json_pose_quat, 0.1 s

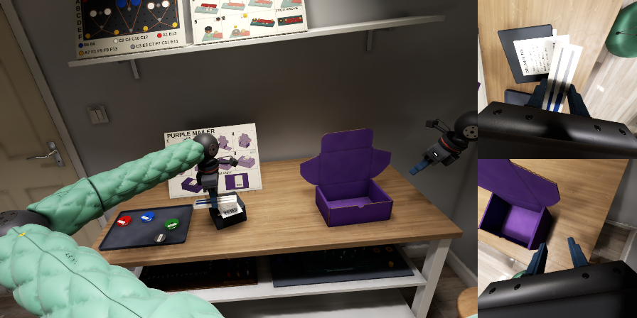R 801 -244 171, 38 37 -85, 63 -78 -6, 40. L 724 448 135, 0 0 -100, -99 -11 0, 39. Base. Camera -25 245 675, 88 12 -45, 8 -99 -11
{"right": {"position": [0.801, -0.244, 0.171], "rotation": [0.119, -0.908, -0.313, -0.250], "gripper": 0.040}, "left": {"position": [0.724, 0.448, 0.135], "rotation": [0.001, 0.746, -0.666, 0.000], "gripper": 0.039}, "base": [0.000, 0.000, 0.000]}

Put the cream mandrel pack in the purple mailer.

{"right": {"position": [0.801, -0.244, 0.170], "rotation": [0.120, -0.908, -0.313, -0.250]}, "left": {"position": [0.728, 0.381, 0.135], "rotation": [0.002, 0.746, -0.665, 0.001], "gripper": 0.031}}
